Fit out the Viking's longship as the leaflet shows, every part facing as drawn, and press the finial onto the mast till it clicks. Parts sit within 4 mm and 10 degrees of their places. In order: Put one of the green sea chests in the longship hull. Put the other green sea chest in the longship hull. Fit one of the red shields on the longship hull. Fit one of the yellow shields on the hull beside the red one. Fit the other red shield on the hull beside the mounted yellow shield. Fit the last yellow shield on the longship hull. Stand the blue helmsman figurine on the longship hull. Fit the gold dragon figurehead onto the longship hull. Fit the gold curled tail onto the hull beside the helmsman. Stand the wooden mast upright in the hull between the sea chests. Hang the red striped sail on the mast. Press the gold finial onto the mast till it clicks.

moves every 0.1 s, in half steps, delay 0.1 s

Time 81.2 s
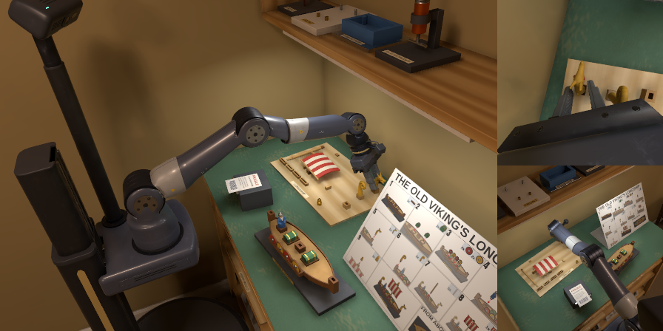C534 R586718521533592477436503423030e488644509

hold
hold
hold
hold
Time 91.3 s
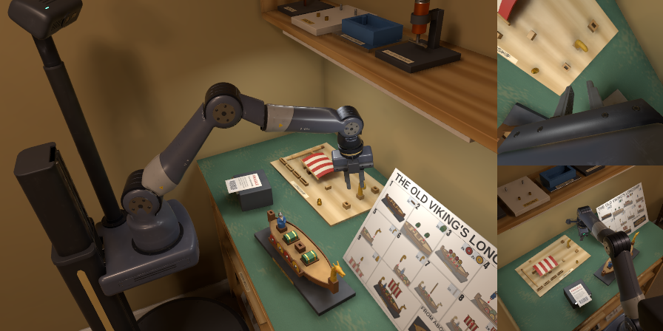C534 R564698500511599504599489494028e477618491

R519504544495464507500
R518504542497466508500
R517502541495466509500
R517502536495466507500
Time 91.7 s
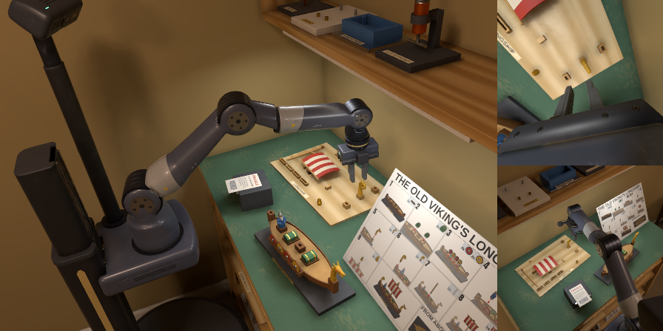C534 R568699509504600503598496521028e484629496

R516506532496466506500
R509520524497478504500
R505530515
R501520506
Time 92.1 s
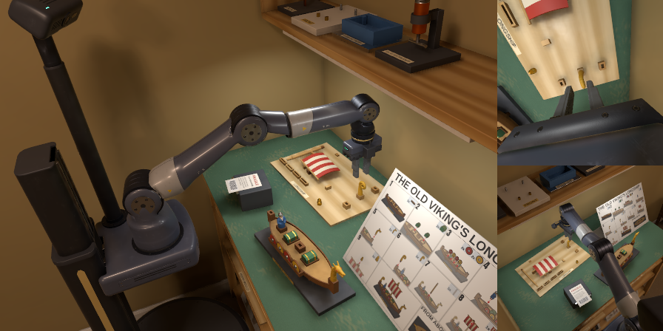C534 R571701516500600500592500539028e488638499

hold
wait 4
R499498498
hold
hold
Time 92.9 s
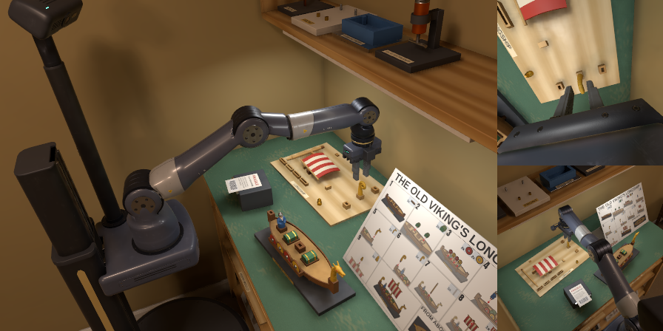C534 R571703516500600500592500540028e488639500

hold
R496518497
R497536499
R497546499
R497548499
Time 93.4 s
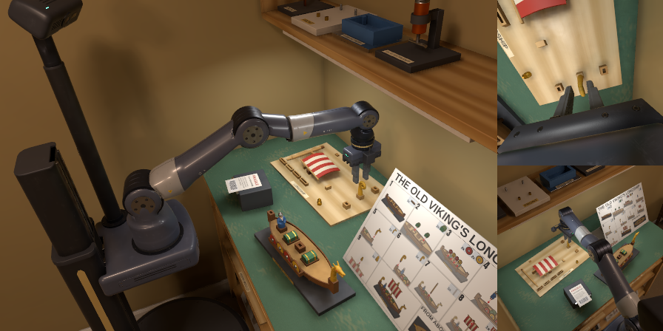C534 R571707516500600500592500539028e488640500

R497540499
R497528499
R499512498
hold
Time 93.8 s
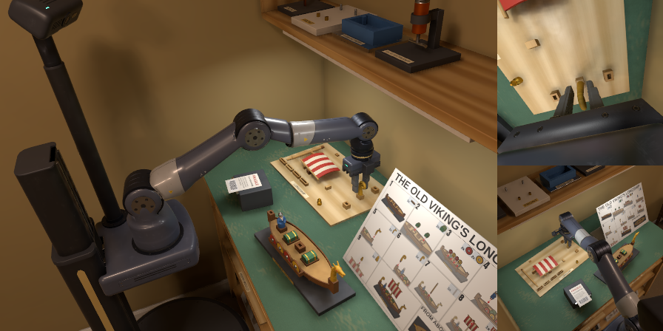C534 R571717516500600500592500540028e489642500

hold
R498498501500500500473
hold
hold
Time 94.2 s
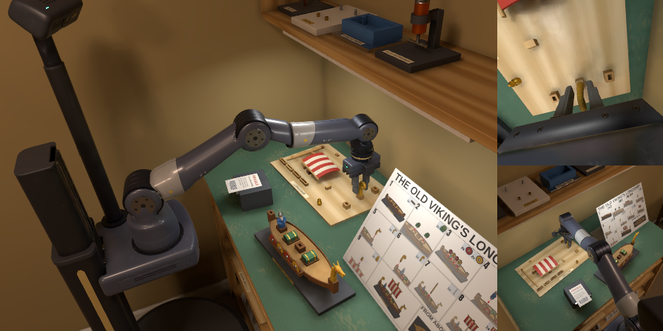C534 R571717516500600500592500540018e489642500

hold
hold
hold
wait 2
R497484499
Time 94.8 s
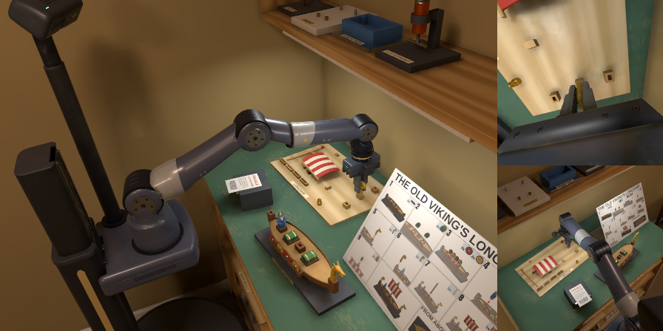C534 R571717516500600500592500540013e489642500

R496468497
R484458494
R467460487500498500500
R442464477
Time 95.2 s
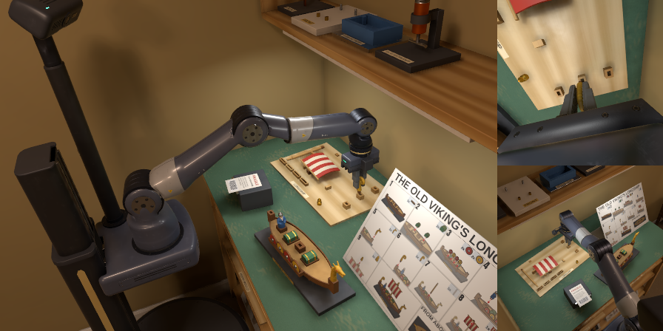C534 R568710515500600500592500540013e486634499

R420470467500498500500
R408472465
R406476465501498502500
R406476465
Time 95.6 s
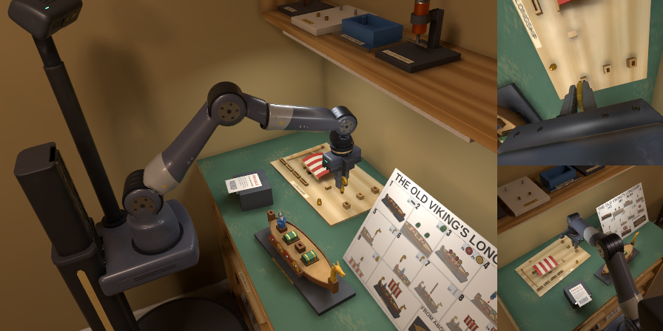C534 R549704508500600500591499541013e472613495

R408476465500498500500
R408476465500498500500
R405474464
R408476465499498503500
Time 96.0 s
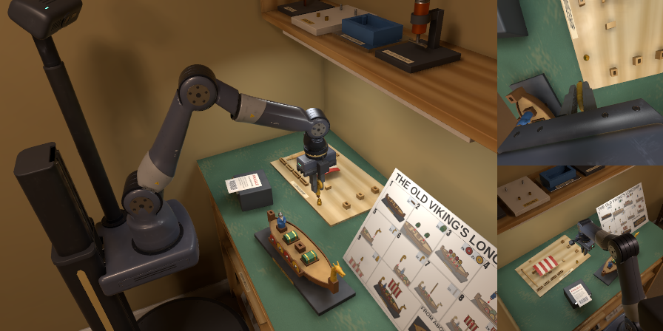C534 R529699500501600500591499542013e455600490

R409476464499496503500
R410476465
R408476465500498500500
R408478465500498500500
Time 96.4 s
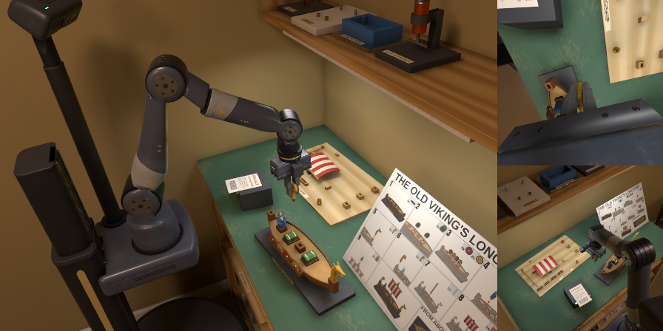C534 R510694491501600500590499544013e438591487

R416484467
R443504479
R475524490
R494522496
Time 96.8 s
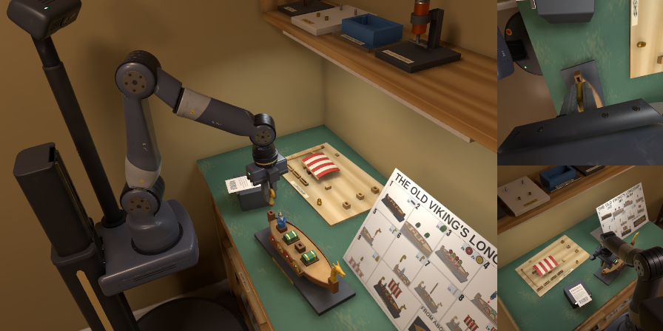C534 R497695486500600500589500545013e428588485

R499508498500498500500
hold
hold
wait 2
R501500502
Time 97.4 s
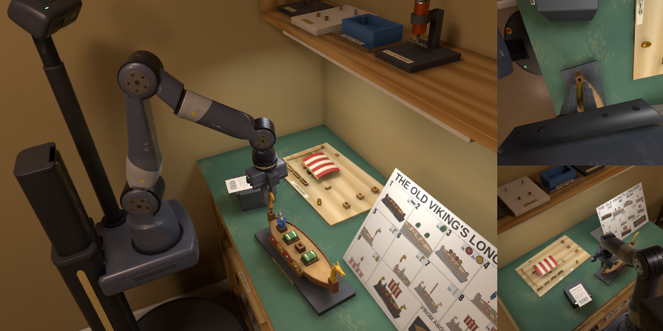C534 R497696486500600500589500546013e429588485

hold
hold
hold
R497506499
R496512500501502502500
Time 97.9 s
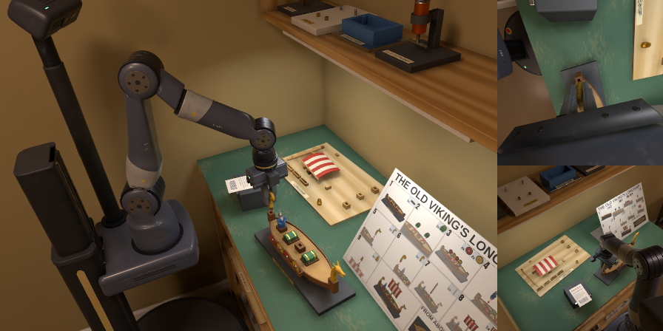C534 R497696487500600500589500546013e429588485

R496512500
R497510499
R499508498
R499508498
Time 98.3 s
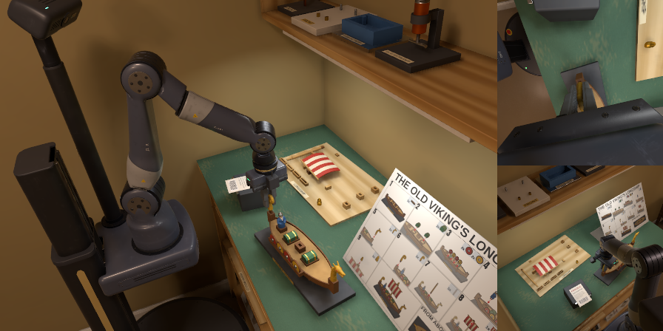C534 R497699487500600501589500545013e430588485

hold
R498506501
hold
hold
R498508501
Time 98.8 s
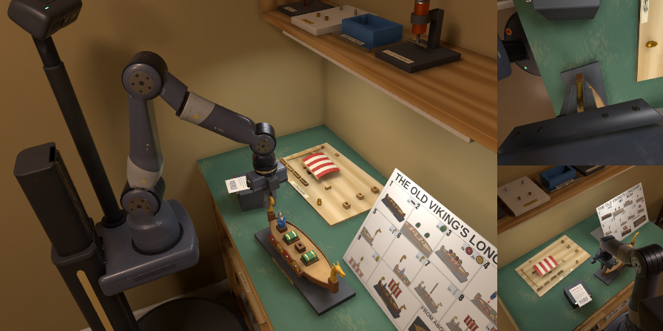C534 R497700486500600500589500545013e431588485

R498516501
R498512501
R500504500502500499515
hold
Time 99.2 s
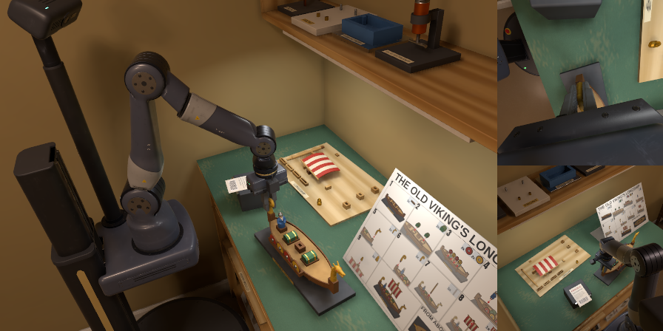C534 R497702486500600500589500545013e432589485

hold
hold
hold
hold
R500480500
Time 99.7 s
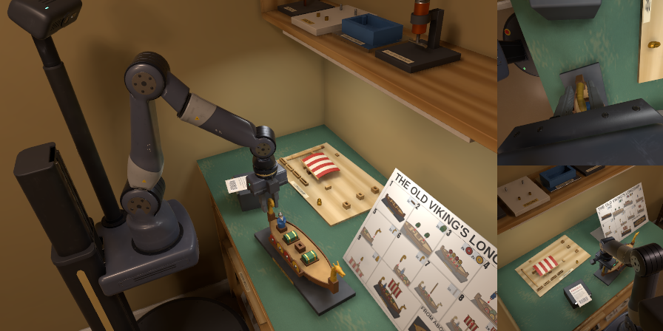C534 R497702487500600501589500545028e432589485

R500462500
R497452499
R499452503498498501494
R509462518499492498500
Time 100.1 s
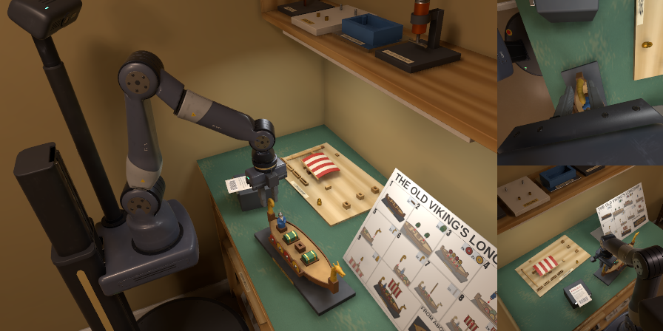C534 R497694487500600501589500545028e426587485

R516476537497484495500
R525494557496476491500
R532508571496470487500
R535514577495468485500
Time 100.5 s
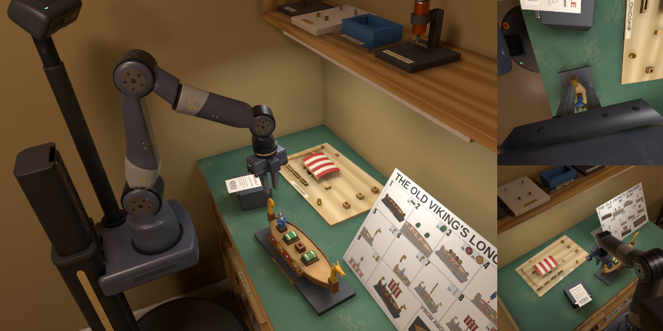C534 R501690496505600499582496557022e427587488

R534512579495468485500
R534512579496468487500
R534512579496468487500
R534514579495466485500
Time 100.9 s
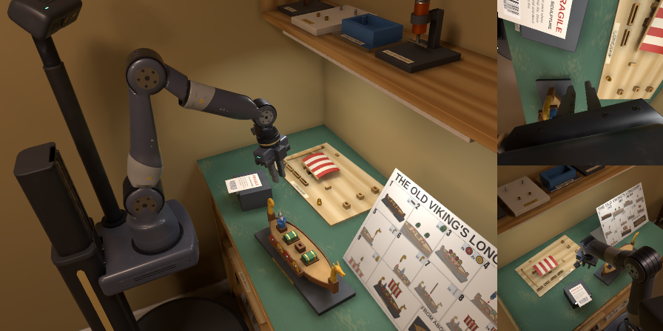C534 R508693514516599497565491575022e432589494

R535512577497466484500
R535512577498468486500
R533510577496468487500
R534512579495468485500
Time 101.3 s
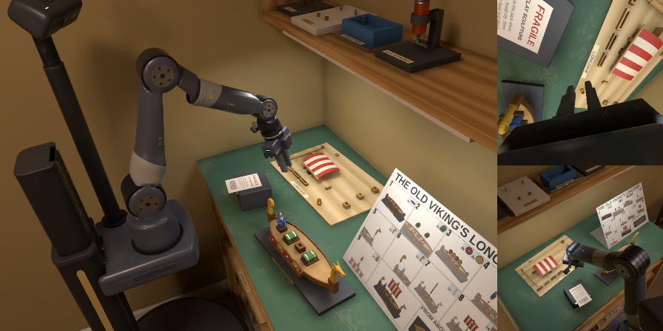C534 R515696531527596499543488589022e438592501

R533512577497468484500
R534510579498466486500
R531510578496468487500
R532512580495468485500
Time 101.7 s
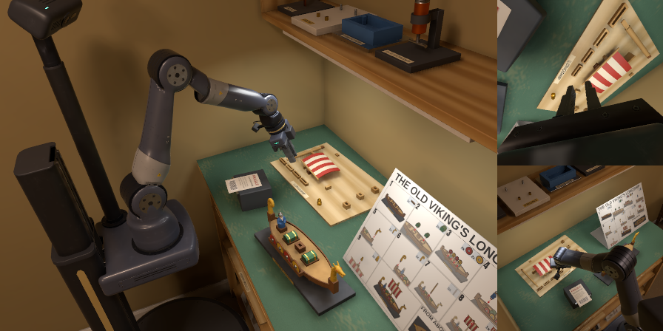C534 R522699549537593504518488598022e443597510

R532512580495468485500
R534510579496468487500
R533510577496468487500
R530512577495466485500
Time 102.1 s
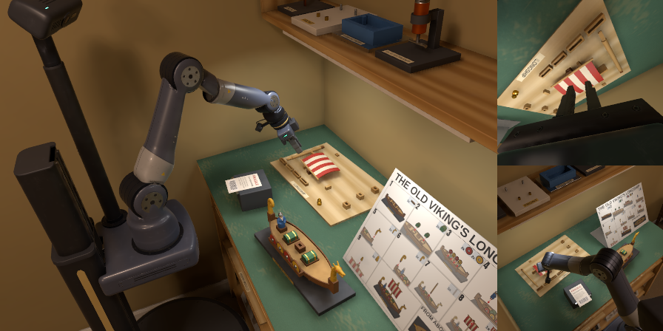C534 R529701567545589510493492599022e449603519

R528512573497466484500
R525512566497466484500
R523514558496470487500
R521528554497478490500
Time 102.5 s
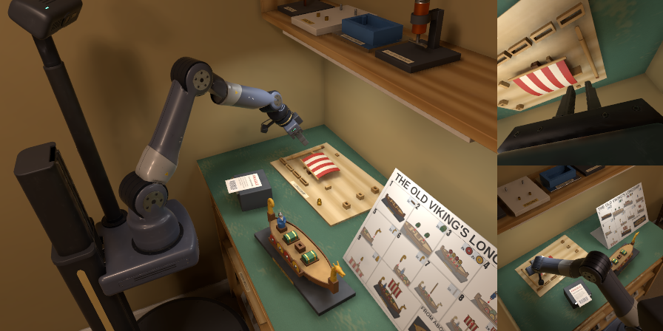C534 R535704583551584519468498595022e453609526

R518544547499488494500
R509550527
R502546508502498499500
R499524498
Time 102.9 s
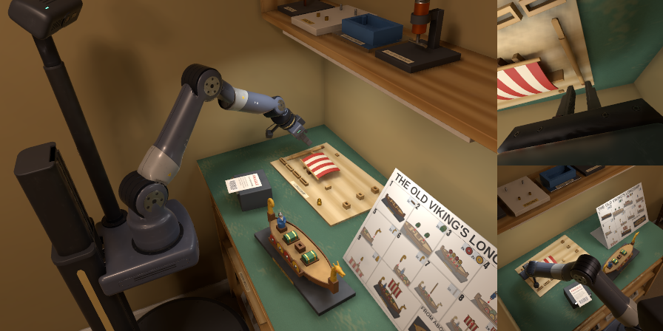C534 R538714592553582522460501592022e458617532

R500506496
hold
R498498496
hold
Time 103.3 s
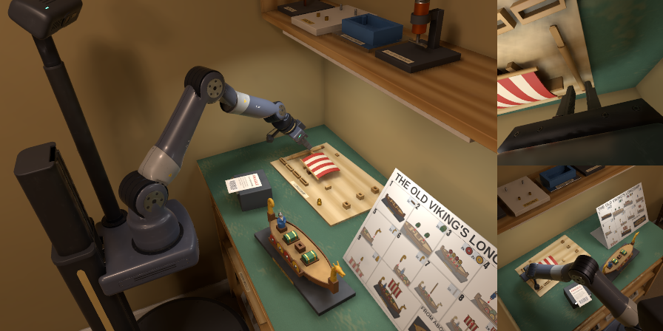C534 R538716592553582523460500592022e458618532

hold
R498496496
hold
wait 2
R497504499500506500500
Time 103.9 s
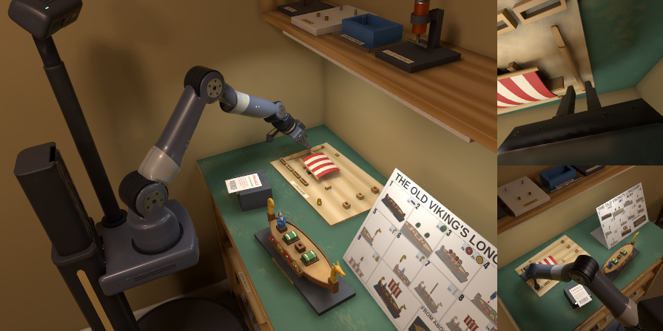C534 R538716592553582523460500592022e458617532

R496510500500510500500
R494520501500508500500
R493524499500506500500
R495522498500504500500
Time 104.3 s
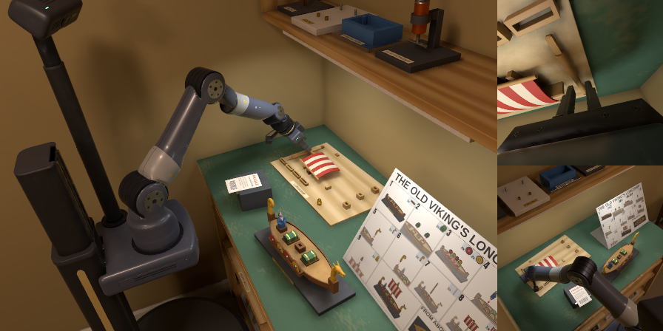C534 R537720592554582519466500594022e458620534

R499516498
R499508498
hold
hold
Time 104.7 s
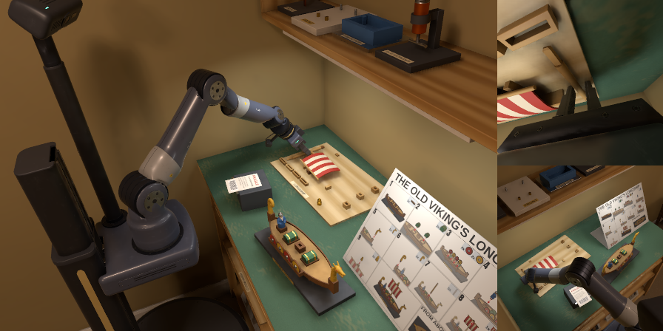C534 R537723592554582519466500594022e459621535

R499498498500500500479
hold
hold
hold
hold
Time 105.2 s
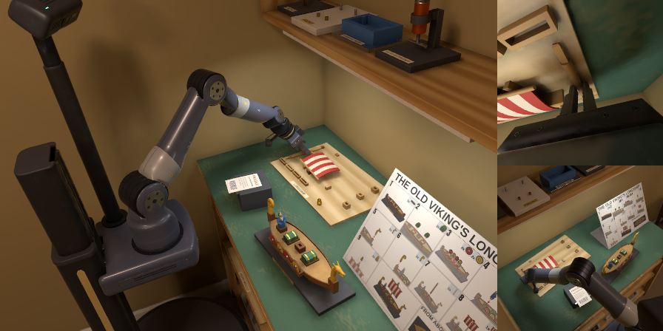C534 R537723592554582519466500594011e459621535

hold
R498480496
R498458496
R499432494
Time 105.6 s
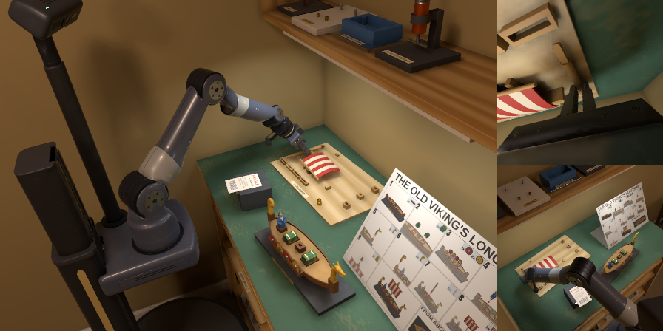C534 R537719592554582519466500594011e458619534

R498416487500502500500
R493426468504508503500
R488450452507514505500
R489470450511522510500
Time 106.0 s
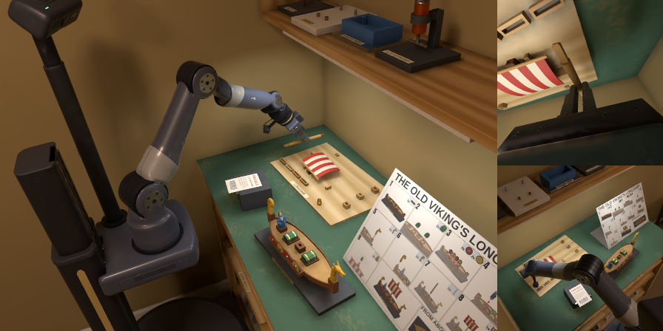C534 R536704586553583518472497596011e453610527

R490482456513528514500
R491488458513530514500
R489488454513532514500
R488488448515532513500
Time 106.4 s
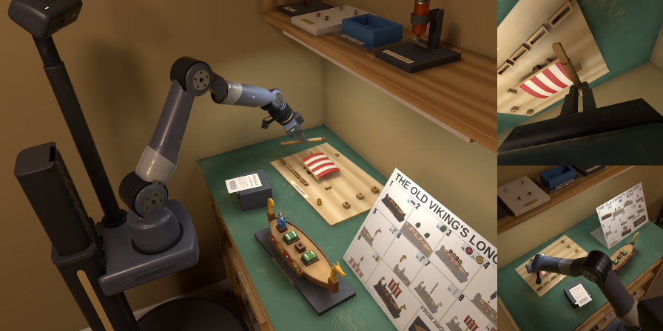C534 R534701576548586515494485599011e451606521

R487490446515530513500
R486490443516530515500
R486492443514530515500
R487492440513532514500
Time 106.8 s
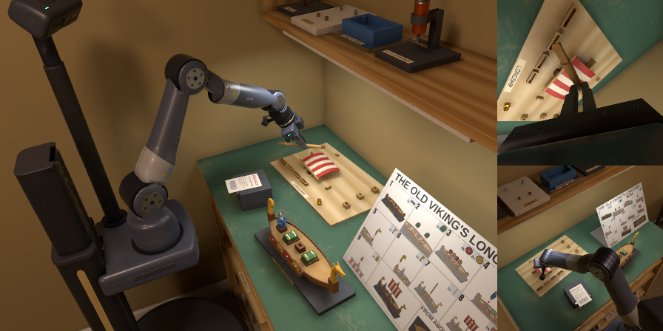C534 R532700564542589515519475595011e449601514

R488492443513532514500
R486492443513532514500
R486490443515530513500
R486490443515530513500
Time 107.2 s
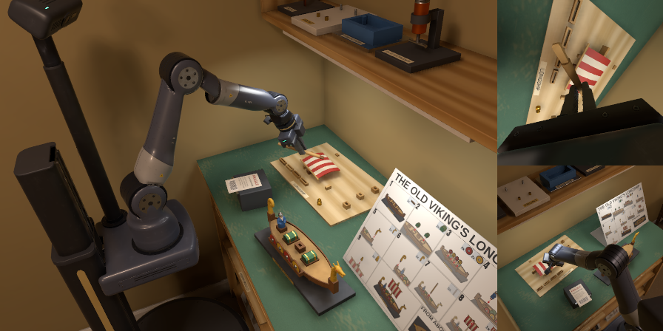C534 R529698552537592515543469584011e447598508

R486490443513530514500
R486492443513530514500
R487492444516532515500
R488490443516532515500
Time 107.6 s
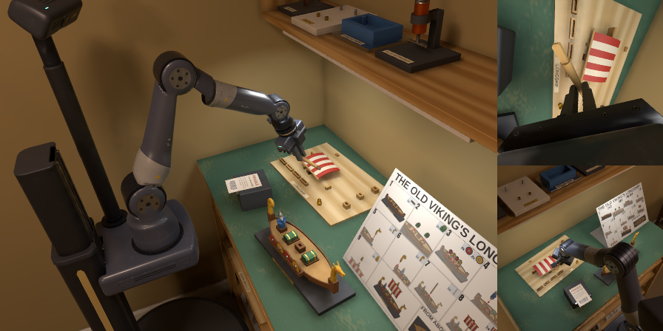C534 R527696540531594518565466568011e444595501

R487492444513530514500
R487492444513530514500
R486490443513532514500
R486492443515532513500
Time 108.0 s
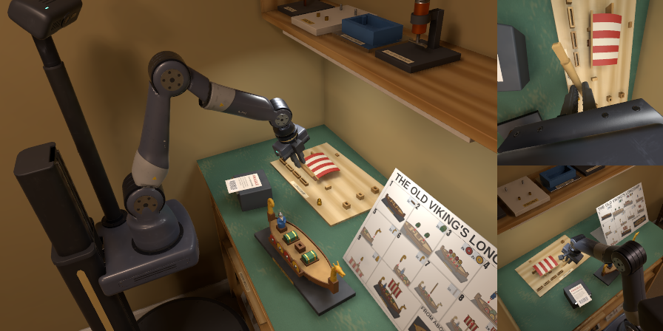C534 R525695529526594521580467550011e442593497

R487490444515530513500
R488490443517528507500
R491490444521530501500
R491490444521530499500
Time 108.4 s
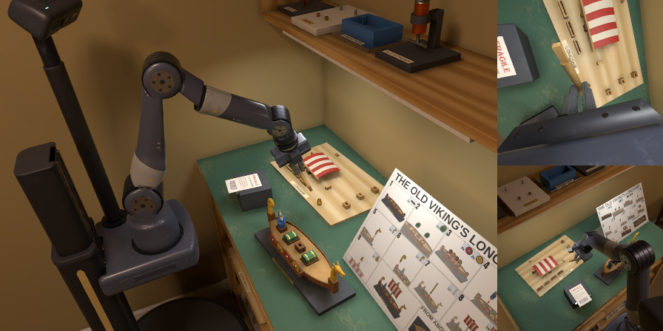C534 R522693516525593528592468523011e438591489

R490488443521530499500
R491488444521528499500
R490490443521530499500
R490490443521530499500
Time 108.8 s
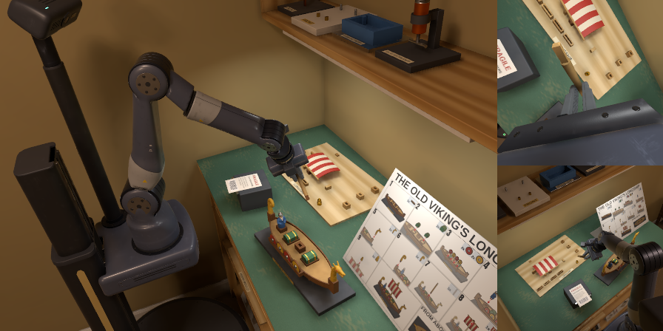C534 R521691505532588536594466499011e435590485

R491490444520528499500
R492488442521528499500
R492488442521530499500
R492490442522530500500
